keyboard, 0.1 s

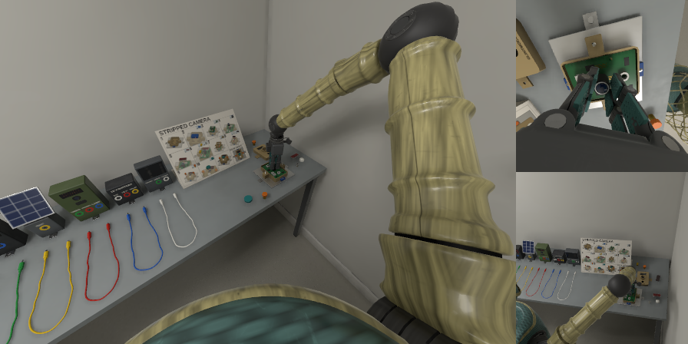R 88 586 714, -1 100 0, 14 1 -99, 23. Base. Head -14 42. Camera 653, 0 67 74, 100 0 0

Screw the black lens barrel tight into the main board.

> e12 x4
